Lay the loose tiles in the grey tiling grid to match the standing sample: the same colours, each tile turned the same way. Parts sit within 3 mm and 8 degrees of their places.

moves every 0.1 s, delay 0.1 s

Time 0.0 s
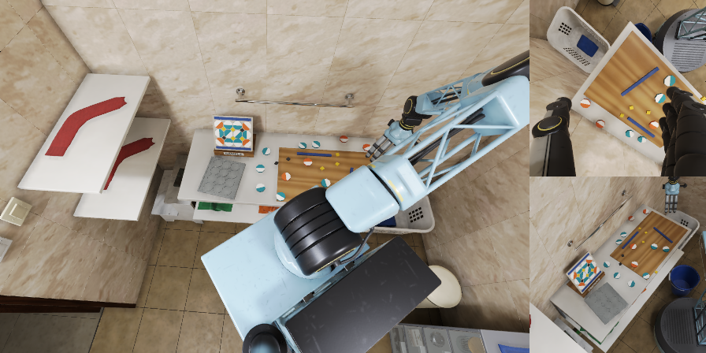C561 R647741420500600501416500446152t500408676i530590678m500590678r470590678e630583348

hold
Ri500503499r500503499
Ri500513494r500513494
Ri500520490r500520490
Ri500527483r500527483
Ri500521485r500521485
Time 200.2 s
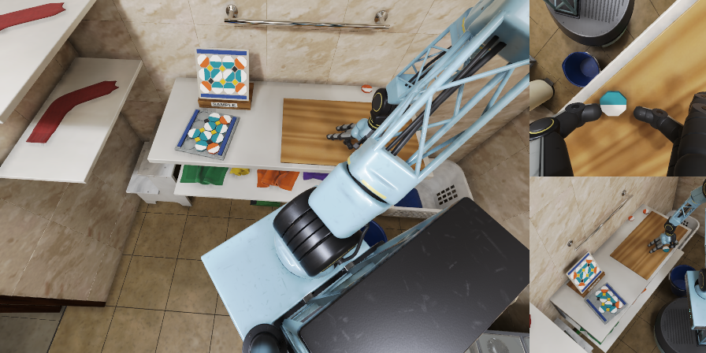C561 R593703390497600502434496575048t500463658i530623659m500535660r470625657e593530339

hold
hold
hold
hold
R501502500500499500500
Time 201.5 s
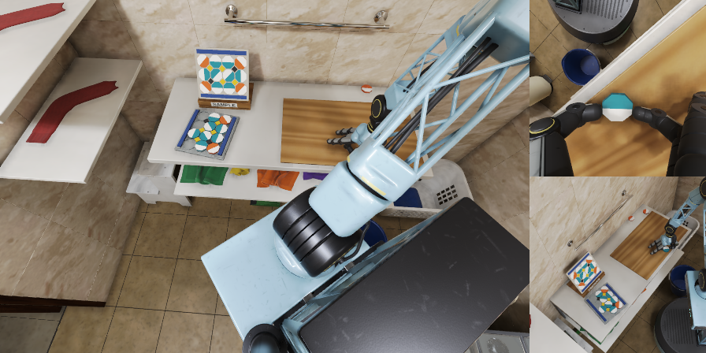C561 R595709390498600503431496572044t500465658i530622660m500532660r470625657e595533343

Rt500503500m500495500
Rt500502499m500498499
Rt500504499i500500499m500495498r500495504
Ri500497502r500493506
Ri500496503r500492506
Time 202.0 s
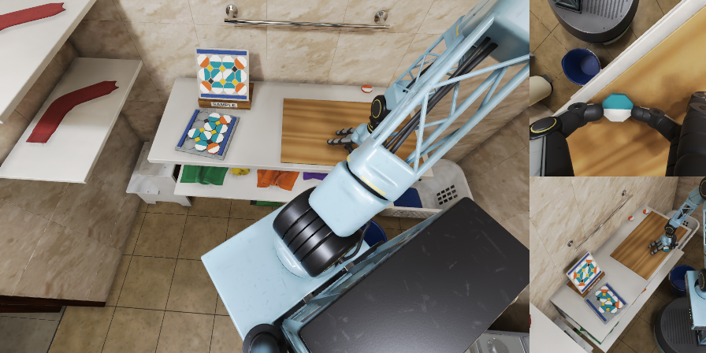C561 R595709390498600503431497572041t500466658i530619662m500531660r470622659e595533343

R500499500i500498502r500492506
Rr500492506
R500498500
R499498500i500499500r500493505
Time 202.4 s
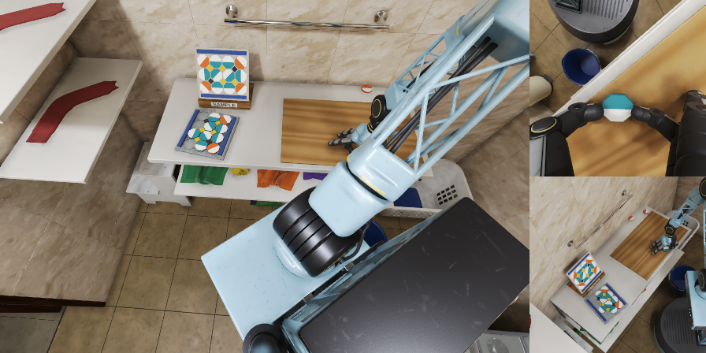C561 R595709390498600503431497572041t500466658i530615666m500531660r470613666e594533343

hold
Ri500498501r500495503
Ri500495503
Ri500494504
R500499499
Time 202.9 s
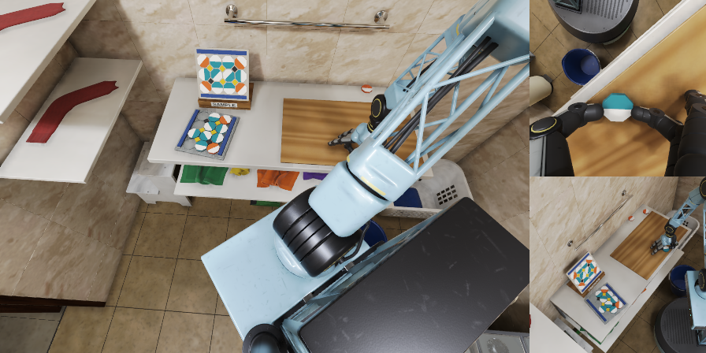C561 R595708390498600503431497572041t500466658i530612667m500531660r470606671e594533343

R500498500t500503499i500498501m500496499r500502499
R499496500i500501499m500497499r500504498
R495493501500498500500i500504497r500505497
R488489503500495500500t500502499i500505497r500505497
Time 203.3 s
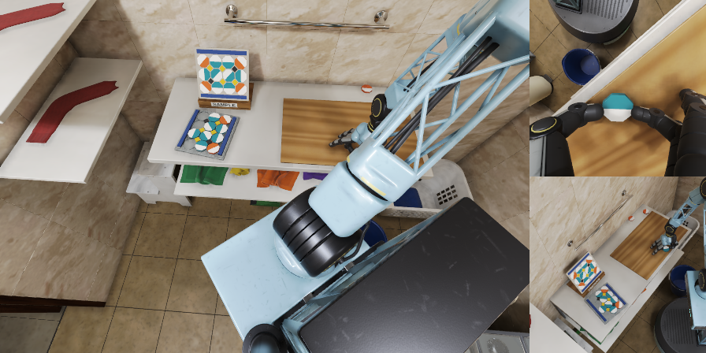C561 R595707390498600503431497572041t500467658i530607670m500531661r470608670e594532342

R476485506500491500500i500505497r500505497
R465483509500487500500i500505497r500504497
R450481513500482500500i500504497m500498499r500504497
R440482515500478501500r500505496
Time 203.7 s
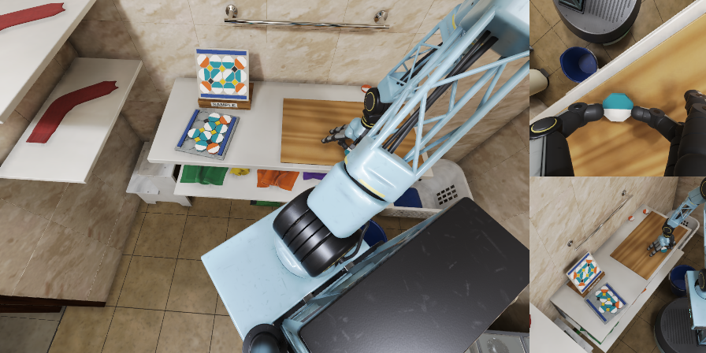C561 R586702392498600503423497564041t500467658i530614666m500531661r470614666e589528341

R433487516500476501500i500502498r500502498
R433493517500475501500r500501499e479499517
R433497517500475501500i500502499e480503522
R433499517500475501500e480506525
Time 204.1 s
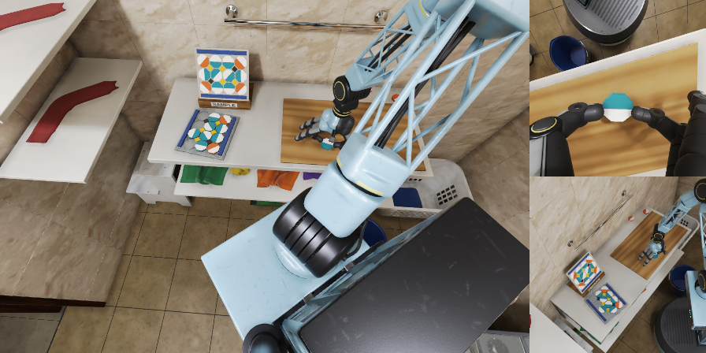C561 R560696399497600502406497535041t500467658i530616664m500531661r470617664e578525346

R433499517500476501500e479507527
R433500517500476501500e480510527
R433500517501475501500i500501499r500501499e480512528
R433500517501475501500e480514529
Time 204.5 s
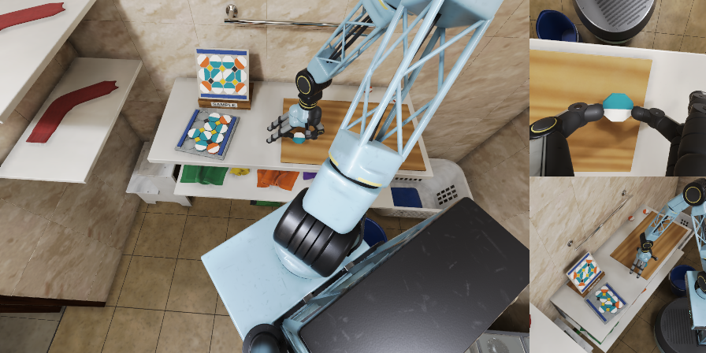C561 R532696406496600500400496500041t500467658i530618663m500531661r470617663e569527357

R433500517500476501500e480516530
R433500517500476501500e479518530
R433500517500475501500e478521530
R433500517501475501500e476522530
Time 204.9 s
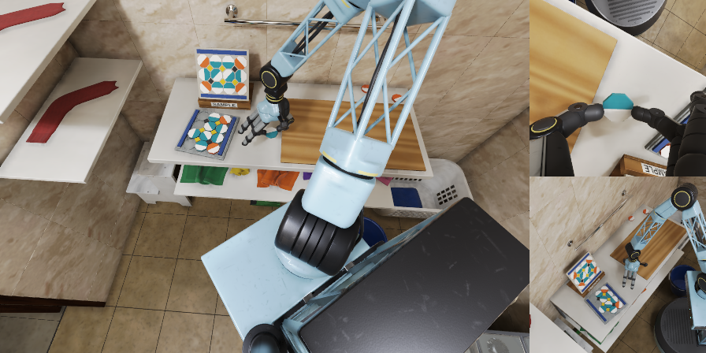C561 R504696413496600499406496465041t500467658i530619662m500531661r470618662e560534370

R433500517501476501500e475524530
R433500517500476501500e473526531
R433500517500475501500e471528530
R433501517501475501500e468530529
